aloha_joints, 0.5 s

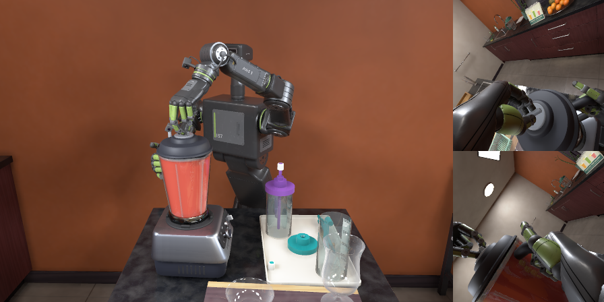R joints 50 -2 -42 85 -6 -27 130, 620 155 1229, 31 93 18, 95 -32 4, 0, tips 67 94 79, 22 40 63, 5 39 55, -12 38 56, -29 44 68. L joints 124 24 -95 44 99 -81 10, 636 213 1339, 0 0 -100, -98 20 0, 3, tips 14 -42 124, 23 -59 125, 5 -60 125, -9 -41 58, -21 -40 53. Torso joints 472. Base. Camera 1402 866 1604, -79 -53 -31, -55 83 -1
[2.160, 0.411, -1.660, 0.770, 1.735, -1.419, 0.178, 0.03, 0.014, -0.042, 0.124, 0.023, -0.059, 0.125, 0.005, -0.060, 0.125, -0.009, -0.041, 0.058, -0.021, -0.040, 0.053, 0.874, -0.038, -0.740, 1.482, -0.100, -0.479, 2.261, 0.00, 0.067, 0.094, 0.079, 0.022, 0.040, 0.063, 0.005, 0.039, 0.055, -0.012, 0.038, 0.056, -0.029, 0.044, 0.068, 0.472, 0.000, 0.000, 0.000]

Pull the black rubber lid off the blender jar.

[2.181, 0.351, -1.643, 0.651, 1.736, -1.461, 0.123, 0.00, 0.019, -0.073, 0.108, 0.020, -0.042, 0.118, 0.005, -0.047, 0.118, -0.010, -0.041, 0.057, -0.021, -0.041, 0.052, 0.878, -0.010, -0.748, 1.504, -0.078, -0.499, 2.255, 0.00, 0.064, 0.096, 0.079, 0.022, 0.041, 0.060, 0.005, 0.041, 0.054, -0.012, 0.039, 0.054, -0.029, 0.045, 0.067, 0.472, 0.000, 0.000, 0.000]
